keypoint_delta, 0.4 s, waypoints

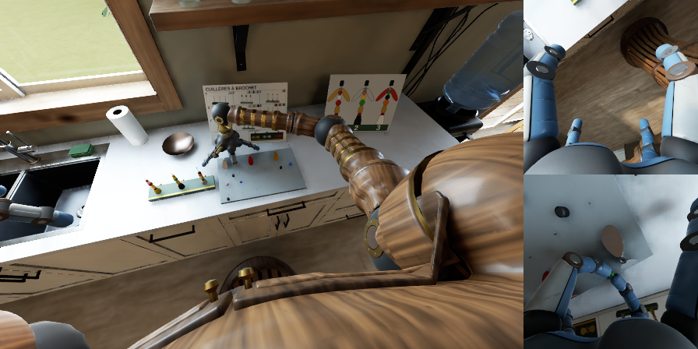R -156 737 579, 0 100 0, -37 0 93, 6, tips 0 -12 163, 146 0 158, 0 14 163, -146 0 158. L -411 266 40, 0 100 0, 90 0 44, 195, tips 0 110 179, 110 0 179, 0 -110 179, -110 0 179. Base. Camera 750, 0 84 54, 100 0 0

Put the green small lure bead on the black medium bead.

R501497500497500505502500493t500502497i490500507m500494496r509500507 L500500500r500500500 B500500500
